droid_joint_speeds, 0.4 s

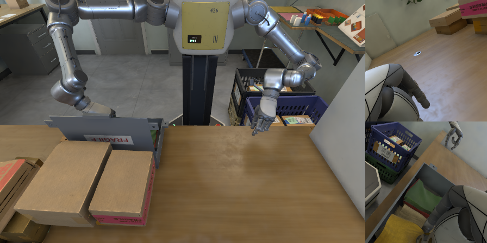R joints 72 84 -97 99 140 -48 -87, 520 -419 84, 0 0 -100, 6 100 0, 0, tips 17 43 133, 18 59 135, 7 49 68, -11 47 60. L joints 13 54 -19 123 -141 62 -139, 527 213 94, 13 -23 -96, -98 12 -16, 16, tips 15 -28 134, 16 -73 136, 7 -47 80, -11 -43 72. Torso joints 698. Base. Camera 1099 -71 682, -72 -3 -69, -3 100 -1

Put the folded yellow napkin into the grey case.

[0.01, -0.02, -0.07, 0.08, -0.03, 0.18, 0.11, 1.00, 0.000, 0.000, 0.000, 0.000, 0.000, 0.000, 0.000, 0.000, 0.000, 0.000, 0.000, 0.000, 0.00, 0.00, 0.00, 0.00, 0.00, 0.01, 0.00, 0.84, 0.000, 0.000, 0.000, 0.000, 0.000, 0.000, 0.000, 0.000, 0.000, 0.000, 0.000, 0.000, -0.002, 0.000, 0.000, 0.000]
